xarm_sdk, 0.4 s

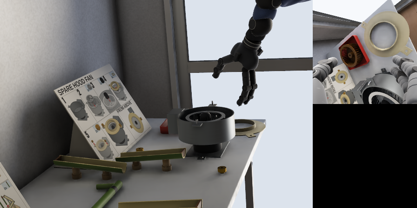R 709 -466 974, 51 -15 -85, -77 36 -53, 130, tips 0 -77 177, 15 75 178, -15 75 178. Base. Camera 38 1237 1412, 48 -84 -26, -87 -48 -9
arm.set_servo_cartesian([708.7, -466.0, 973.7, -148.2, 3.8, -112.5])
arm.set_gripper_position(724)
arm.move_thumb(0.0, -77.3, 176.9)
arm.move_index(15.2, 74.9, 178.2)
arm.move_middle(-15.2, 75.0, 178.3)
base.move(0.0, 0.0, 0.0)

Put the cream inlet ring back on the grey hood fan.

arm.set_servo_cartesian([706.7, -498.7, 921.7, -163.0, -8.8, -79.6])
arm.set_gripper_position(725)
arm.move_thumb(0.0, -77.4, 176.9)
arm.move_index(15.2, 75.2, 178.2)
arm.move_middle(-15.2, 75.1, 178.3)
base.move(0.0, -0.2, 0.0)
